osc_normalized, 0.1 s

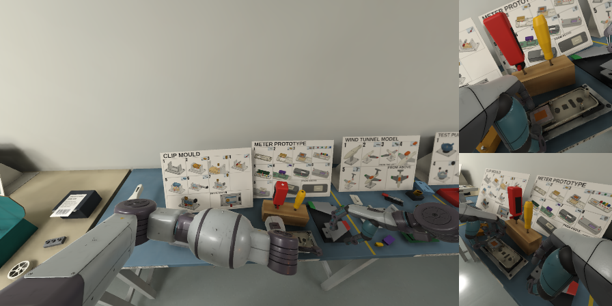R 395 -440 91, -16 39 -91, 93 37 0, 34, tips 21 31 153, 30 86 154, 6 86 154. L 409 -208 23, 0 -19 -98, -100 0 0, 21, tips 24 -29 134, 25 -86 136, 9 -54 84. Base. Camera 135 -3 687, 79 -3 -61, -4 -100 0

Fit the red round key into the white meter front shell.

[0.000, 0.000, 0.000, 0.000, 0.000, 0.000, 0.43, 0.000, 0.000, 0.000, 0.000, 0.000, 0.000, 0.000, 0.000, 0.000, 0.000, 0.000, 0.000, 0.000, 0.000, 0.000, 0.64, 0.000, 0.000, 0.000, 0.000, 0.000, 0.000, 0.000, -0.001, 0.011, 0.000, 0.000, 0.000]
